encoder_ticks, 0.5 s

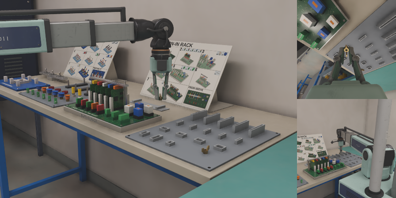R joints 23 92 112 112 -4 -93 -73, 670 -277 111, -4 -5 -100, 77 -64 0, 13. Torso joints 679. Base. Camera -149 -1077 390, 67 70 -25, 73 -69 0
2308,3095,112,112,2007,991,1216,13,679,0,0,2048

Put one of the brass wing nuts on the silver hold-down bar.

2183,3147,86,86,1998,952,1002,0,679,0,0,2048
